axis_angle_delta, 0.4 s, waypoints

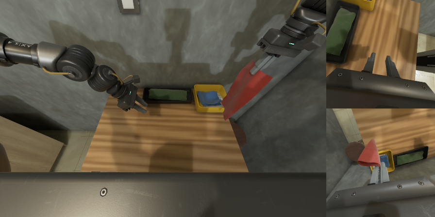R 472 -341 347, -1 17 -99, 2 99 17, 3. L 426 90 174, -1 -58 -82, -100 2 0, 30. Base. Head 0 55. Camera 122 0 603, 57 0 -82, 0 -100 0

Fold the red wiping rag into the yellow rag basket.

right position: 0.9 -0.4 0.7; rotation: -0.99 -0.10 0.05 1.3; gripper: 0.0
left position: 0.0 0.0 0.0
base: 0.0 0.0 0.0
